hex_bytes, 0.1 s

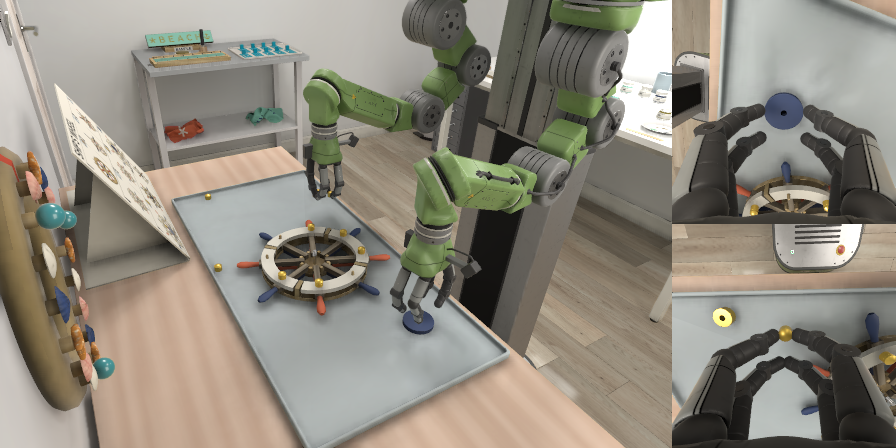R -16 563 1032, 0 100 0, 50 0 -87, 12, tips 18 -12 146, 18 16 146, -18 6 146, -18 -6 146. L 168 575 645, 0 100 0, -72 0 -69, 42, tips 19 29 147, 18 -29 147, -18 -29 147, -18 29 147. Base. Camera 630, 1 54 84, 100 -3 0

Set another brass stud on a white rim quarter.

6F087F7FD800800800FFF8008008008007F38038007EE7FC8008127F97FF806803800800800AAD800800800800800800800800800800800800800800800
